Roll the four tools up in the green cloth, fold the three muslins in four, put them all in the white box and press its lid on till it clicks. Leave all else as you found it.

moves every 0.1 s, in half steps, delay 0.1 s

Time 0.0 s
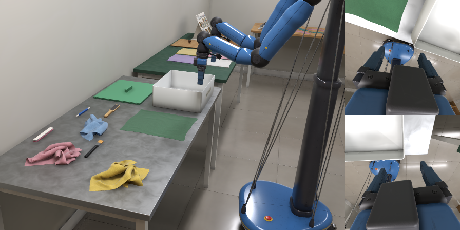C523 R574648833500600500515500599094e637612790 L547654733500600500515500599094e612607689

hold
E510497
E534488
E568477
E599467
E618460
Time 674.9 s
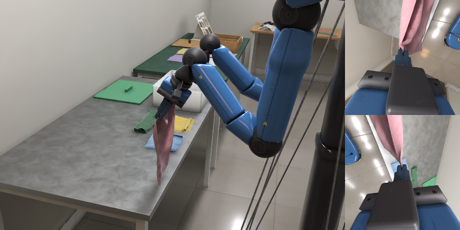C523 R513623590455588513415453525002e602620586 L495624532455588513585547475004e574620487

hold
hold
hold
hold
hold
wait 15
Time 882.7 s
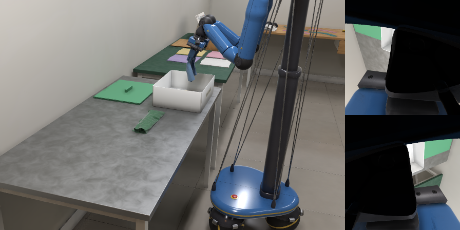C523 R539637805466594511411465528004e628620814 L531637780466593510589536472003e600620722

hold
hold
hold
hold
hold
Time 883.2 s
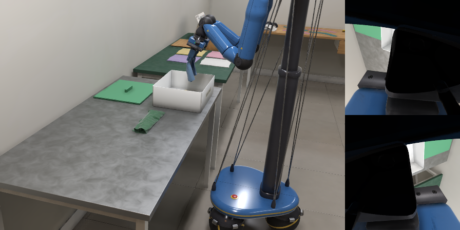C523 R539637805466594511411465528004e628620814 L531637780466593510589536472003e600620722

R510510498500500498500 L510510498500500498500
R519522495 L519522495499500496500
R527530493497500496500 L527530491499500496500
R531534493497500494500 L531534491499500494500
R531536493499500494500 L531536491497500494500
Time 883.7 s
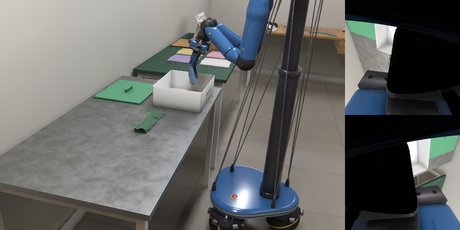C523 R544642804469595509410467528004e632620815 L536642779469594510590533472003e602620720

R529536493499500494500 L529538491497500494500
R527536493497500492500 L525536492499500492500
R523534492497500492500 L523534492499500492500
R521532492499500494500 L521532492497500492500
R521530494499500494500 L521530492497500492500
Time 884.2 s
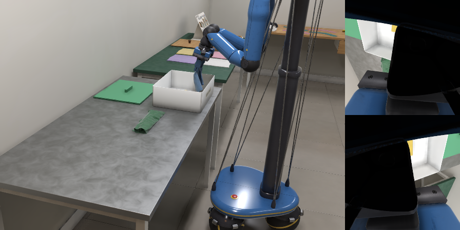C523 R551652802475596508408474529004e639620817 L543652776475597508592526471003e607620715

R517530495497500492500 L517530493499500494500
R511530496497500492500 L513530496499500494500
R506528499499500494500 L506528497497500494500
R500528502499500494500 L498528500497500494500
R494528503499500494500 L492528501499500494500
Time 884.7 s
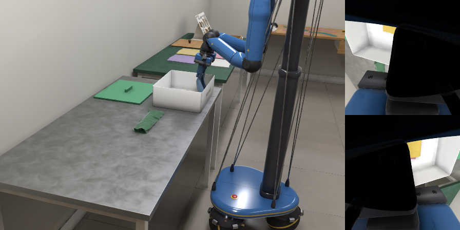C523 R554661801481598506407480529004e641620817 L546661775481598506594520471003e609620713

R490526504499500496500 L490526502499500496500
R489524504497500496500 L489524504499500496500
R487522504497500496500 L487522504497500496500
R485522507499500496500 L485522505497500496500
R483524507499500494500 L483524505499500494500
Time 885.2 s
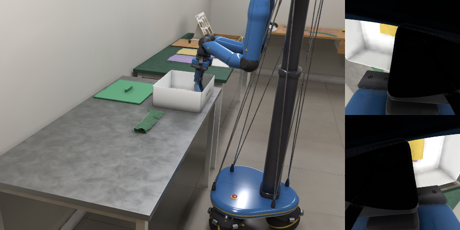C523 R551668802485599504406484530004e638620817 L543668776485599504594515470003e606620715

R479524508499500494500 L477524506499500494500
R475524508499500494500 L475524506497500496500
R477522508 L477520508497500496500
R479518508499500496500 L479518508499500496500
R485512507 L485512505499500496500
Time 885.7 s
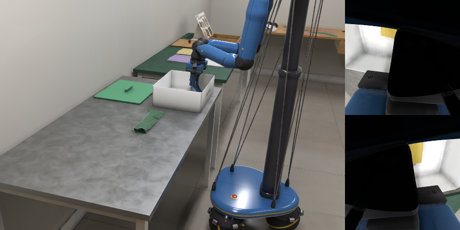C523 R545675804490599503405490530004e631620815 L537674778490599503595510470003e601620721

R489506504500500498500 L490508502
hold
R500500500
hold
hold
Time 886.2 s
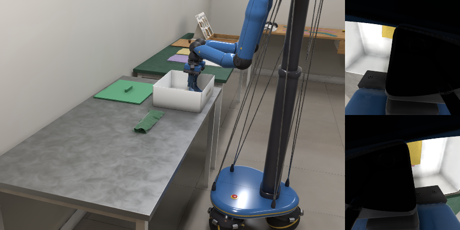C523 R543676804492600503405491530004e627619815 L535676779492600502595509470003e598620723

R494504503 L494504501
R489508504500500498500 L487508504500500498500
R483512507497500496500 L481512505499500496500
R479516508497500496500 L479516506499500496500
R477518508499502494500 L477518506497500494500
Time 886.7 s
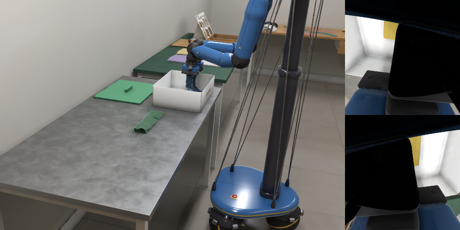C523 R540678805493600501405493530004e624619815 L532678780494600502595507470003e596619725

R475516508 L475516506497500494500
R477516508499500496500 L477516506499500496500
R479518508499500494500 L479518506499500496500
R481518507499500494500 L481518505497500494500
R481516507499500494500 L481518505497500494500
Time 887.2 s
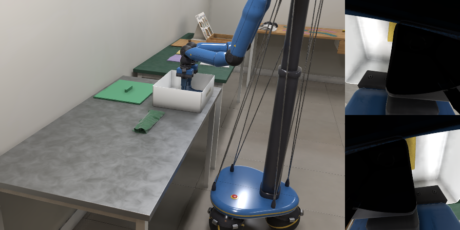C523 R534683807499600500405499531004e615617815 L526684782499600501595501470003e588617730

R481516507497500494500 L481516505499500496500
R483518507497500494500 L481516505499500494500
R483518507499500494500 L483518505497500494500
R483518507499500494500 L483518505497500494500
R485520507499500494500 L485520505497500494500
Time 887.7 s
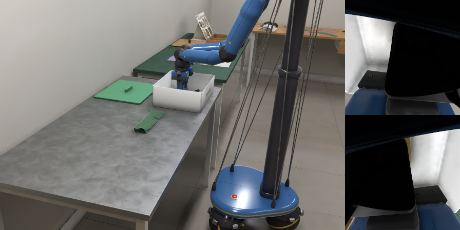C523 R529689809505600498405505530004e605613815 L520689784504600499595495470003e580614735

R485522505499500494500 L485520505499500494500
R483524505499500492500 L483524505499500492500
R483524507497500492500 L483526505497500492500
R487520506497500494500 L487522504497500492500
R490516504499500496500 L490516504
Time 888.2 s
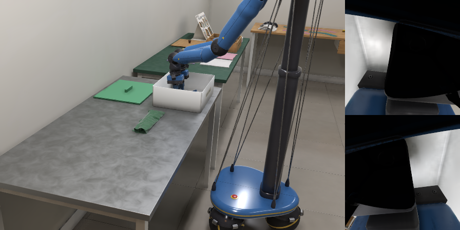C523 R524695811511599496405512530004e592607815 L516695785512599496595488470003e570607742

L496506501500500498500
hold
R502498500500500500500
hold
hold
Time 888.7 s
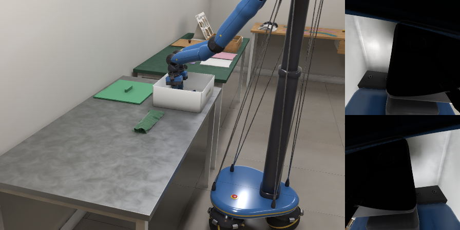C523 R523697811513599495406514530004e588604816 L515697785513599496594486470003e566604745

hold
R502502500500498500503 L500502498498500500510
R504502499502498502505 L502502498498500502506
hold
R502502500500500502510 L502502498500500502511
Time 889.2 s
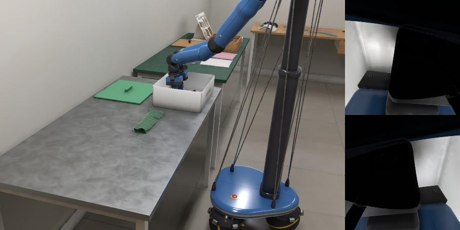C523 R523697811512599496405513530004e588604815 L515697785512599496595487470010e566605745

R500502500
R498500500500500500506 L498500502500500502511
R496500501500500502500 L494498503
R494500501500500502505 L494500503500500502506
R496500503 L494500503
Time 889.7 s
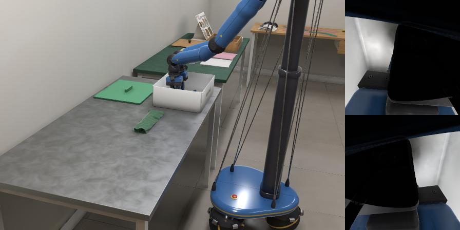C523 R523698811511599496405511530025e589605815 L514697785511599496595488470025e566605745

R494498503502500502506 L496500501500500502506
L496498501
R498498498
hold
L500500500
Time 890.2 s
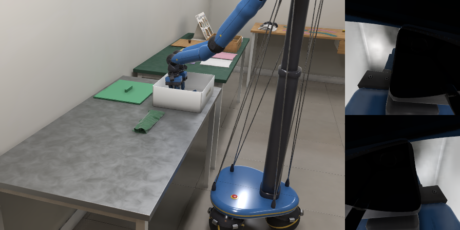C523 R522697811510599497405510530031e588604815 L514697786510599496595490470031e566604745

R500500500
hold
hold
R500492500 L500492500502500500500
R500482500498500502500 L500482500502500502500
R500476500499500504500 L502478500503500504500
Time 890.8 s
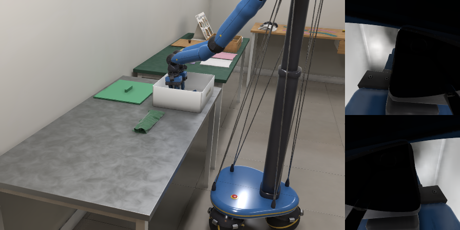C523 R522697811510599497405510530031e588604815 L513697786510599497595490470031e566605745

R502474500501500506500 L504474499503500506500
R506472499503500506500 L506472499503500506500
R508472499503500506500 L508472497501500506500
R512472498501500506500 L513470494501500506500
R518472497501500508500 L517470493503500508500
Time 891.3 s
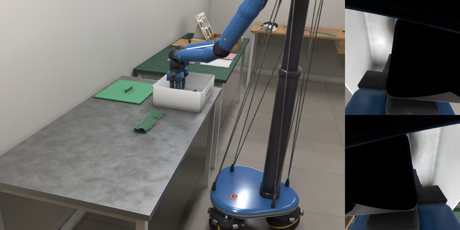C523 R522690811505600498405505530031e596609815 L514690785505600499595495470031e573610740

R518476497503500506500 L515478493
R514484498503500504500 L511484494501500504500
R506492499
hold
hold
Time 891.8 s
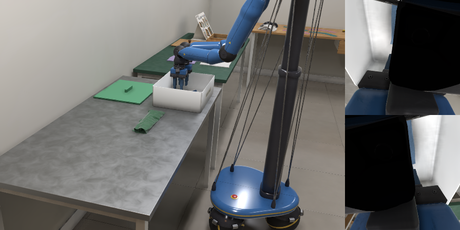C523 R526684811500600500405500530031e605613815 L518684784500600500595500470031e580614735

L500500500
hold
hold
R508502490494500503506 L511506496500500500503
R517504479489500504513 L521512492500500500507
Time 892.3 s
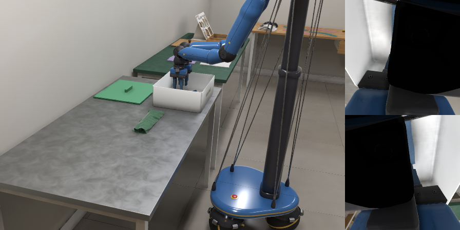C523 R526684811500600500405500530031e605613815 L518684784500600500595500470031e580614735

R524508474485500505500 L529518491
R525508471483500507517 L529520491
R522510474483500507500 L525524492
R517510479485500505500 L517524495
R511514484488500502500 L511526496
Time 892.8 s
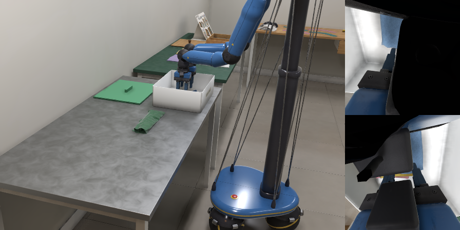C523 R532686804495599486405499530049e613616816 L524689782500600500595500470038e585616732

R508518486490500502500 L508526497500500500503
R506520487492500503500 L504528499
R506522489492500503500 L504530499
R507520491492500503500 L504526499
R505518493494500501500 L504522497
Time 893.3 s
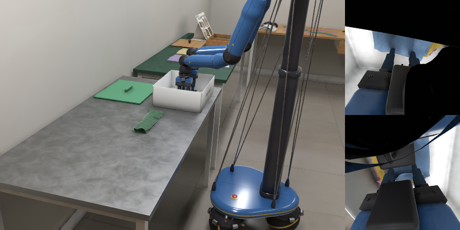C523 R534691800492597477405500530049e616617816 L526697781500600500595500470041e586616732

R503514493496500501500 L502516500
R501508496 L502510500500500500497
L500504500500500500509
hold
R500500500
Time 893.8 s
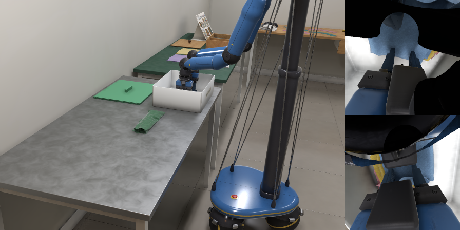C523 R535695799492596474405500530049e617617816 L527701781500600500595500470041e585616733

hold
hold
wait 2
L500504500
L500506500
L500506500500500502500
